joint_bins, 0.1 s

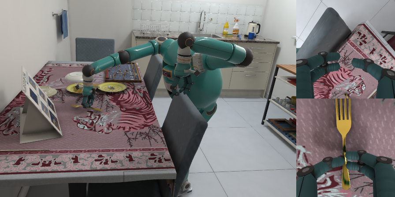R joints 103 19 -64 31 -107 84 -16, 673 -71 22, 5 -4 -100, -66 -75 0, 1, tips 0 -11 129, 12 7 130, -12 8 130. L joints 108 113 -69 99 -71 102 34, 401 498 289, 0 0 -100, 94 34 0, 21, tips 0 20 130, 12 -18 130, -12 -18 130. Torso joints 400. Base. Camera 1019 1343 690, -44 -81 -38, -89 45 6

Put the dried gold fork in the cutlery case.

130 130 129 131 129 132 129 0 128 128 128 128 128 128 128 128 128 128 128 128 128 128 128 128 44 128 128 128 128 128 128 128 128 128 128 128 128 128
